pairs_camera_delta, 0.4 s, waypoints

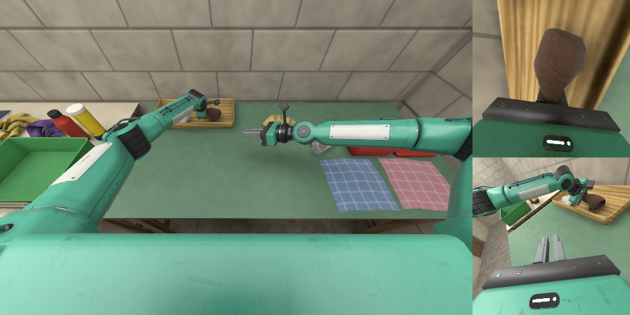R 44 -96 618, -88 -8 48, 44 -55 71, 10. L -183 -262 944, 2 5 100, -4 100 -5, 10. Base. Head 0 54. Camera 662, 0 -58 -82

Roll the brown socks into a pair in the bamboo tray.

R: position x=+0 y=+0 z=+0 | L: position x=+0 y=+4 z=+3 rotation rx=+0.1 ry=+0.0 rz=-0.1 grip=-5 | base forward=+0 left=+0 turn_left=+0.0
